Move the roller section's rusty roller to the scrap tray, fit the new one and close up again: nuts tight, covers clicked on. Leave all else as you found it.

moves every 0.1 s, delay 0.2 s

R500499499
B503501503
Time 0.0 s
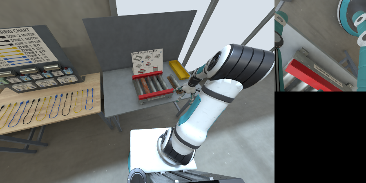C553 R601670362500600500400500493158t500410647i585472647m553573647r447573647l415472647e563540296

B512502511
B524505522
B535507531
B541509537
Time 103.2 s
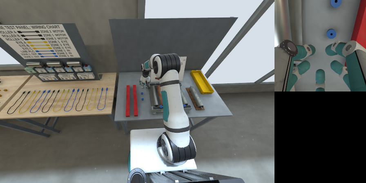C553 R519690409503600498438504578039t500473647i527492646m517522646r484522646l474491646e530565329

R526500524501544494500t500499500
R524500521502539494500
R519499516502531495500
R514499511502523496500
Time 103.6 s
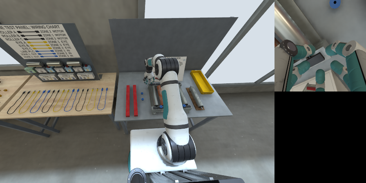C553 R530689419510599493501507600039t500472647i527492646m517522646r484522646l474491646e534574335

R508499505501512498500
hold
hold
R500499499
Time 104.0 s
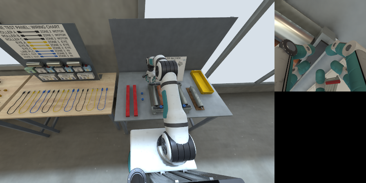C553 R535689424512599492529504596040t500472647i527492646m517522646r484522646l474491646e536580338

Ri501499501m500501500r499501501l499500501
Rt500491503i513495504m505508503r494507503l488496504
Rt500471506i532489506m517524506r483523506l461487505
Rt500455503i568478493m529539503r472539503l439480497
Rt500451496i569478482m530541497r470541497l434479484
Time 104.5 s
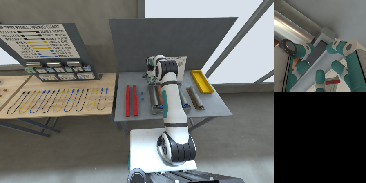C553 R535689424512599492529504596061t500460650i540487651m522531650r477531650l460487651e536580338

Rt500466494i550484479m521529494r479529494l456486483
Rt500482495l478493487
Ri510496492l489496491
Ri505498495l491497492
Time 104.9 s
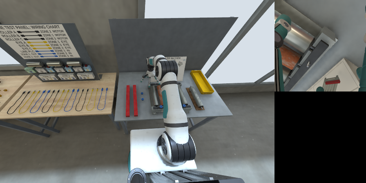C553 R535689424512599492529504596158t500411647i608465634m552571648r448571647l397467637e536580338

Rt500501501m499499500r501500500
Rt500512502m496495501r505494501
Rt500534508m487482506r513482506
Rt500536507m487482505r513482505
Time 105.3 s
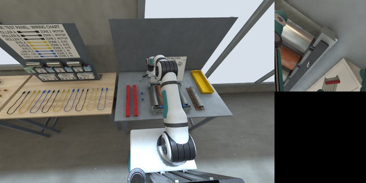C553 R535689424512599492529504596158t500410647i612463630m552572647r448572647l389464630e536580338

Rt500536502m487482503r513482503
Rt500525499m487481502r513481502
Rt500518497m487482500r513482500
Rt500513495m487482498r513482498
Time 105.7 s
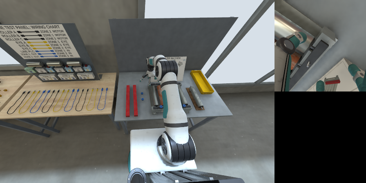C553 R535689424512599492529504596099t500453653i612463629m537551652r463551652l388464629e536580338

Rt500511494m487482496r513482496
Rm489486496r510486496
Rm492490496r507490496
hold
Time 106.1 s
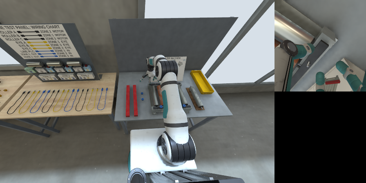C553 R535689424512599492529504596047t500472647i612463629m520527650r480527649l388464629e536580338

hold
R501511499t500487499m509511497r492512497
R501522500t500488494m507509493r494509493
R501527500t500495490m503504490r497505490
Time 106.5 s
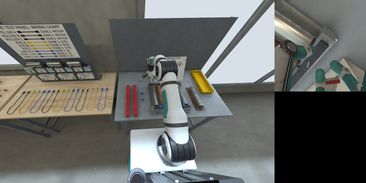C553 R535689424512599492529504596039t500473646i613463629m516522647r484522647l388464629e536580338

R501524500t500505488m498497489r502497489
R501520498t500508494i500500501m500500499r500500499
R501514499t500509497i498501502m495493497r505493497l502501502
R500507499t500496502i500500501m499499497r501499497l499500500
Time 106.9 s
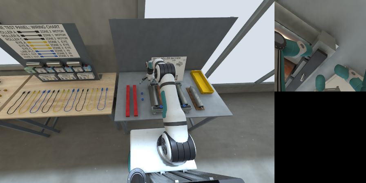C553 R535701424512599492529504596049t500469634i613463629m519527636r481527636l388464629e536587341

Rt500496499r501498496
Rt500497498m500501498
Rt500503498m498498498r501498498
Rt500504500i495502505m495494497r504494497l504501504
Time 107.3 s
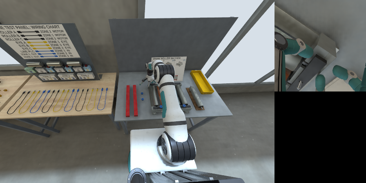C553 R535703424512599492529504596046t500468633i613463629m518525633r482525633l387464629e535588342

Rt500501500i501500500m499498500r502498500l500499500
Rt500503500i501500499m498497501r503496501l499500499
Rt500506500m497495502r504495502
Rt500509500m495492501r506492501
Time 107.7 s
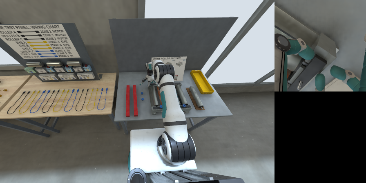C553 R535703424512599492529504596038t500471633i611464631m515521632r485521632l388463630e535588342

Rt500510500m493491500r506491500
Rt500501498m499499498r500498498l499499499
R501500498500501500500t500503495i500500499m498497495r500495494l501500500
R502500498t500506493i497501503m497495493r502492492l504501503
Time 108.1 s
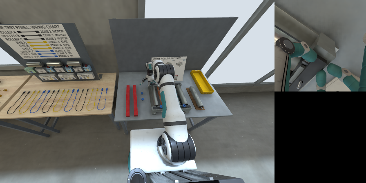C553 R535703424512599492528504596026t500478635i610464631m512516635r490517635l389464631e535588342

Rt500507495i495502505l506502505
Rt500508496i494502504m496494496r502490495l506502505
Ri494502504l506502505
Rt500508496l506502505
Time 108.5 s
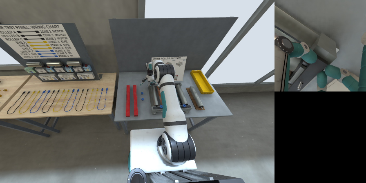C553 R535703424512599492529504596023t500478632i604467637m509512629r491518632l394466635e536588342

Rt500509495m498497499r501489495l506502504
Ri502499498m498497498r500489495l506502504
hold
R501498499l505502503
